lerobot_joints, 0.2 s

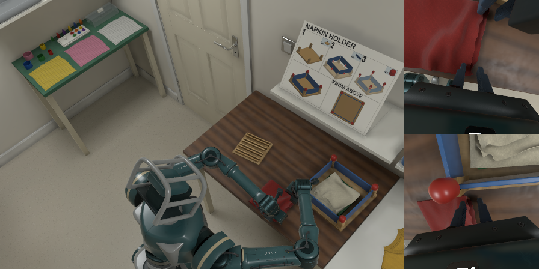R joints 90 45 -99 88 -87 70 41, 537 -207 788, 12 17 -98, 5 -98 -17, 26. L joints 98 -22 -109 69 -92 71 -85, 417 -199 788, 29 -3 -96, 2 -100 4, 26. Torso joints 265. Base. Camera -168 -658 2369, 33 53 -78, 73 -67 -14
{"right_j1.pos": 90.0, "right_j2.pos": 44.7, "right_j3.pos": -98.7, "right_j4.pos": 88.3, "right_j5.pos": -86.9, "right_j6.pos": 69.5, "right_j7.pos": 40.7, "right_grip.pos": 24, "left_j1.pos": 98.2, "left_j2.pos": -22.4, "left_j3.pos": -109.2, "left_j4.pos": 69.3, "left_j5.pos": -91.9, "left_j6.pos": 70.8, "left_j7.pos": -84.8, "left_grip.pos": 23, "t1.pos": 265.1, "forward.pos": 0.0, "left.pos": 0.0, "turn_left.pos": 0.0}

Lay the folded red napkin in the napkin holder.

{"right_j1.pos": 90.7, "right_j2.pos": 45.1, "right_j3.pos": -99.1, "right_j4.pos": 88.6, "right_j5.pos": -87.5, "right_j6.pos": 70.8, "right_j7.pos": 40.6, "right_grip.pos": 24, "left_j1.pos": 98.1, "left_j2.pos": -22.3, "left_j3.pos": -108.5, "left_j4.pos": 69.4, "left_j5.pos": -92.2, "left_j6.pos": 69.6, "left_j7.pos": -84.8, "left_grip.pos": 23, "t1.pos": 265.1, "forward.pos": 0.0, "left.pos": 0.1, "turn_left.pos": 0.0}
